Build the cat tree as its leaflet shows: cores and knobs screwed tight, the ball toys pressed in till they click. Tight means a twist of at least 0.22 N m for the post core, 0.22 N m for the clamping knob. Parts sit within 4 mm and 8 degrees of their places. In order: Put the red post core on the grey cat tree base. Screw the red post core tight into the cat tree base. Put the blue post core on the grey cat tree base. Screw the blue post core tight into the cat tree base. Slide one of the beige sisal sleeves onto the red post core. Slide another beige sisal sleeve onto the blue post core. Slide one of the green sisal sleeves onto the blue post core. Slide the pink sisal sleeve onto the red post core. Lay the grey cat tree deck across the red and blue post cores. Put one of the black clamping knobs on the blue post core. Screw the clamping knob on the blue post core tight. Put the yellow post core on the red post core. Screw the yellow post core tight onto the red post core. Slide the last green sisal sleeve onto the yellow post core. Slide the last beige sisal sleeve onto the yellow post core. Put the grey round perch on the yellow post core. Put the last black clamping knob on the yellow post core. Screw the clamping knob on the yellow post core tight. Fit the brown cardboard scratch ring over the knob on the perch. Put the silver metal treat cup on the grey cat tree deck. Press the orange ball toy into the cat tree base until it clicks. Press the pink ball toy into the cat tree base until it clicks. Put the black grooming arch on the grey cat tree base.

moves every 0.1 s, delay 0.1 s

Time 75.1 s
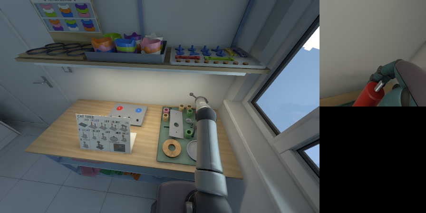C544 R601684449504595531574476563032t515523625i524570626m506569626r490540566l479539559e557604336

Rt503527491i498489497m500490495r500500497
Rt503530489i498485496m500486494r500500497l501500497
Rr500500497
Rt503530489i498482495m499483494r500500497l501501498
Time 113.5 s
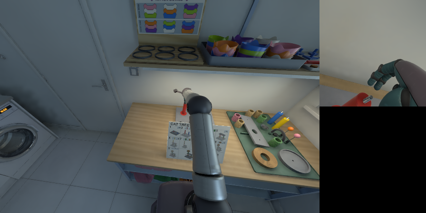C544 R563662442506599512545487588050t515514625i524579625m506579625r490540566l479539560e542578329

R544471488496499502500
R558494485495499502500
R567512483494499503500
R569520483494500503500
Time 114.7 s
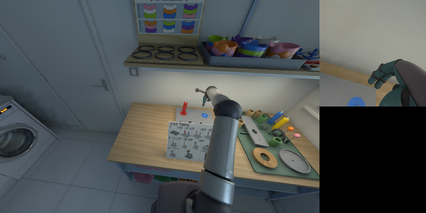C544 R601665432500600500545500589052t515513625i524580625m506580625r490540566l479539560e570582325

hold
hold
B500498500
B500493500
B500486500
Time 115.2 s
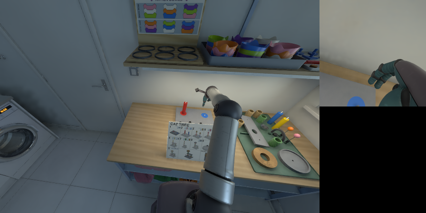C544 R602664432500600500545500589052t515513625i524580625m506580625r490540566l479539560e570582325

B500479500
B500472500
B500465500
B500459501
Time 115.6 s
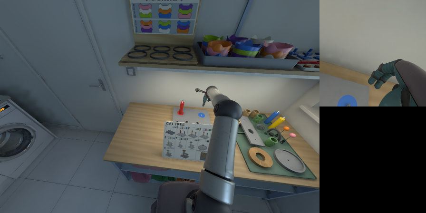C544 R602664432500600500545500589052t515513625i524580625m506580625r490540566l479539560e570582325

B500454501
B500449501
B500444500
B500440500
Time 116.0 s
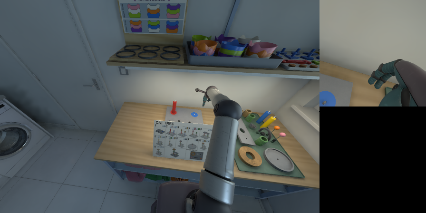C544 R602665432500600500545500589052t515513625i524580625m506580625r490540566l479539560e570582325

B500436500
B500433501
B500430501
B500427501
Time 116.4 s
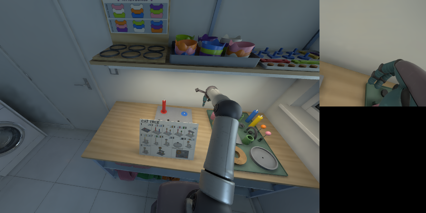C544 R602665432500600500545500589052t515513625i524580625m506580625r490540566l479539560e570583325

B500425501
B501425501
B501425501
B500425500
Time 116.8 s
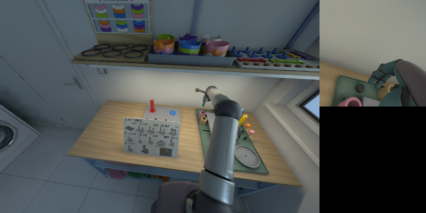C544 R601665432500600500545500589052t515513625i524580625m506580625r490540566l479539560e570583325

B500425501
R500499498 B500427501
B500429501
B500432500
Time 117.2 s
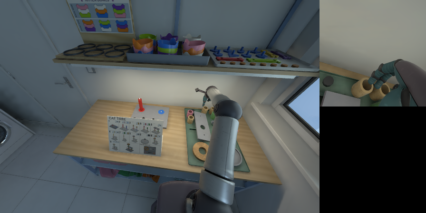C544 R601665432500600500545500589052t515513625i524580625m506580625r490540566l479539560e569583325

B500435500
B500439501
B500443501
B500448501
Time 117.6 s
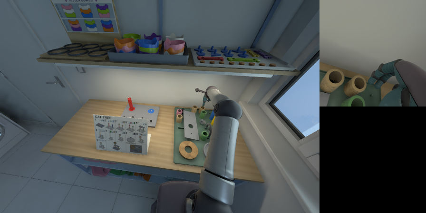C544 R601665432500600500545500589052t515513625i524580625m506580625r490540566l479539560e569583325

B500454500
B500460500
B500465500
B500471501
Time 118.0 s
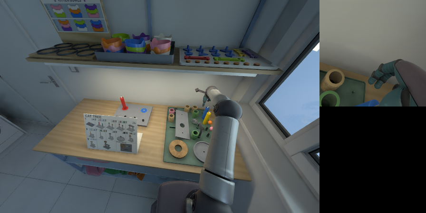C544 R601665432500600500545500589052t515513625i524580625m506580625r490540566l479539560e569583325

B500478500
B500485500
B500491500
hold
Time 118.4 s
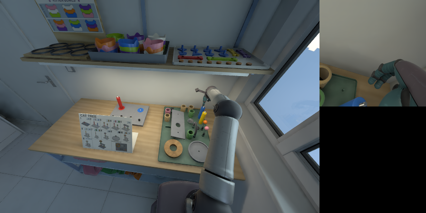C544 R601665432500600500545500589052t515513625i524580625m506580625r490540566l479539560e569583325

hold
hold
R502506497
R505515496500501500500
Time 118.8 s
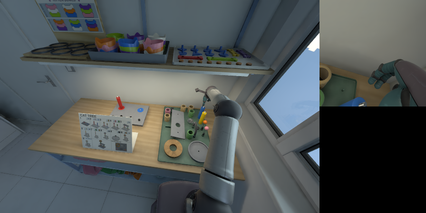C544 R602665432500600500545500589052t515513625i524580625m506580625r490540566l479539560e570583325

R505526495
R504532496
R501534497
R500532498
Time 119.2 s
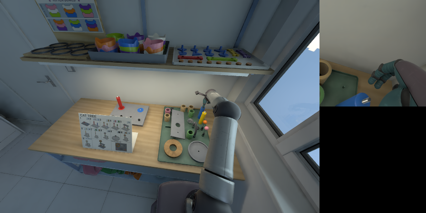C544 R603674431500600500546500589052t515513625i524580625m506580625r490540566l479539560e571586327

R500526499
R500519499
R500511499
hold
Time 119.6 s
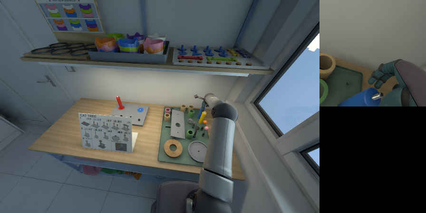C544 R603681431500600500546500589052t515513625i524580625m506580625r490540566l479539560e571590328

hold
Rt500507500i500494500m500494500
Rt500513500i500488500m500488500
Rt500513500i500488500m500488500
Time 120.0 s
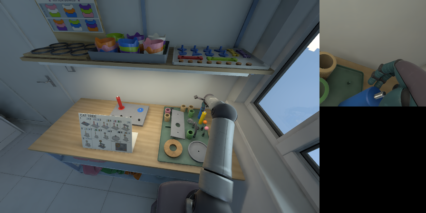C544 R603682431500600500546500589041t515519625i524575625m506575626r490540566l479539560e571590328

Rt500503499i500499500m500498499
Rt501513497i499495499m500494498r500500498l500500499
Rt502526492i499489497m500488496r500500497l500500497
Rt503532488i498484495m499483494l501500497
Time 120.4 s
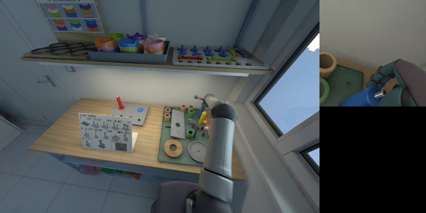C544 R603682431500600500546500589029t516526624i524570625m506570625r490540564l479539558e571591328

Rr500500497
Rt502531488i498483495m499482493r500500497l501501498
Rl500500498
Rr500500497l500500498
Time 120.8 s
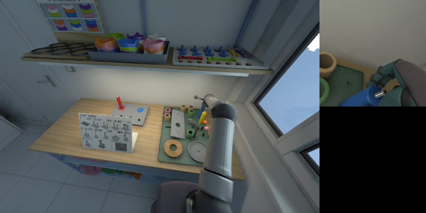C544 R603682431500600500546500589028t516527624i524569625m505570625r491540561l479540555e571591328

Rl500500498
Rt502529489i498485496m500484494r500500497l500501498
R500497499t502528490i498486496r499501498l500501498
R500490499t502527490m500485494l500501498
R500479499t502526491i498487497m500485495r500501499
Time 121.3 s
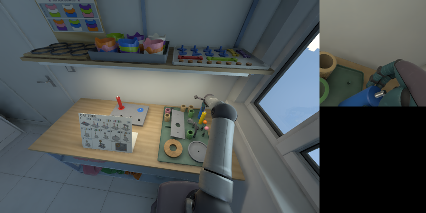C544 R603682431500600500546500589028t516527624i524569625m506570625r490540558l479540552e571590328

R497464499r500501499l500501499
R492451500500498500500t502525492m500486495
R480443503500493500500t501524492r500501499
R466442506500489500500t501523492i498488496r500501499
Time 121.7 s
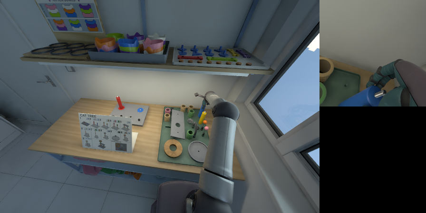C544 R602671431500600500545500589028t516526624i524569625m506570625r490541557l478541551e569583325

R451452509501484500500t501523493i498488497m500487496r500502499
R440465512501480500500t501522493i499489497m500487495
R432479514500477500500t502526492i499487497m500486495
R429489515500476500500t502526491
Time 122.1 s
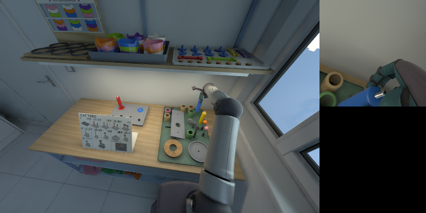C544 R587657434500600501529499596028t515526624i524569625m507570625r490543556l478541551e567578324

R431495514501477500500
R437498512501479500500m499486495
R449498509501483500500
R462498507500487500500t502525492i498488496
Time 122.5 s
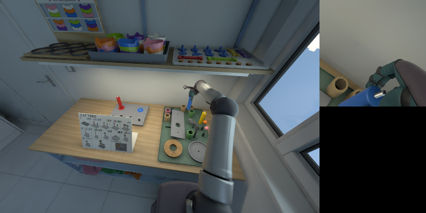C544 R566655439501600501505499600028t515526624i524568625m507570625r490543556l478541551e563579326

R477499504
hold
hold
hold
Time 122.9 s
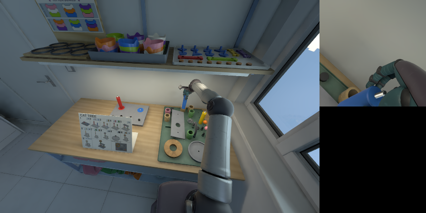C544 R559655441501600501496499600028t515526624i524568625m506570625r490543556l478541551e562581327

Rt503526491
hold
hold
B500504500
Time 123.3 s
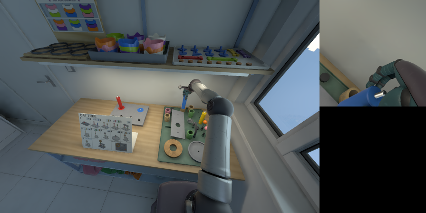C544 R558655441500600501496499600028t515526624i524568625m506570625r490543556l478541551e562581327

B500512500
B500523500
B500532500
Rt503527491i498487496m499485494 B500541500
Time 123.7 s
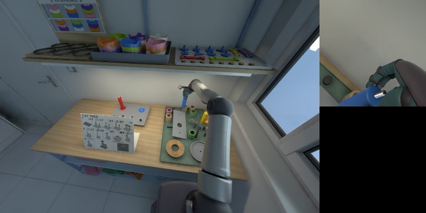C544 R558655441500600501496499600028t515526624i524568625m506570625r490543556l478541551e561581327

B501548500
B501555500
B501560500
B500565499
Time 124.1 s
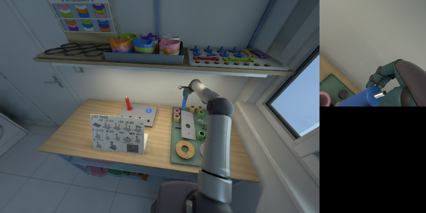C544 R558655441500600501496499600028t516526624i524568625m505569625r490543556l478541551e565581326

B500569499
B500571500
B501572500
B501571500
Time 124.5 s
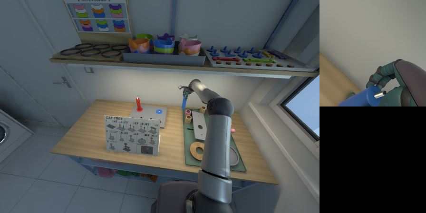C544 R558655441500600501496499600028t516526624i524568625m505569625r490543556l478541551e562581327

B501570500
Rt502528490i498486496 B500567500
R501498498 B500564500
B500559500
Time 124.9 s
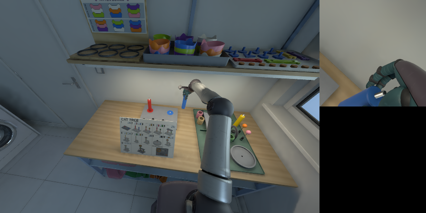C544 R559655441501600501496499600028t516526624i524568625m505569625r490543556l478541551e562581327

B501552500
B501545499
B500537500
B500528500
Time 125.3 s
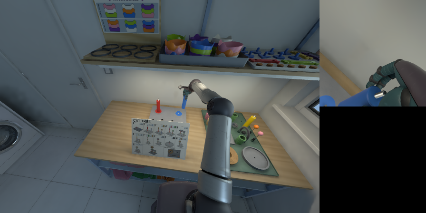C544 R559655441501600501496499600028t516526624i524568625m505569625r490543556l478541551e563581326

B500519500
B500510500
hold
hold
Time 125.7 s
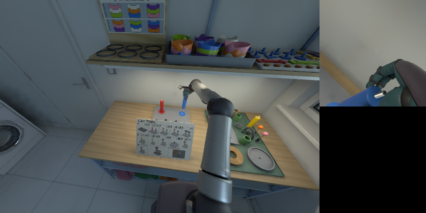C544 R559655441501600501496499600028t516526624i524568625m505569625r490543556l478541551e563581327

hold
hold
R500500499
R501507499
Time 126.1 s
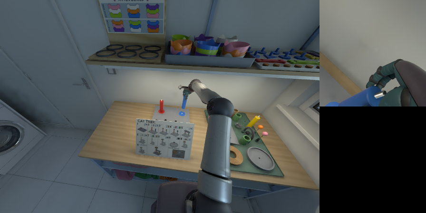C544 R558655441500600501496499600028t516526624i524568625m505569625r490543556l478541551e562581327

R502516499
R502528499
R502536499t501528491m501485495
R501536499500499500500
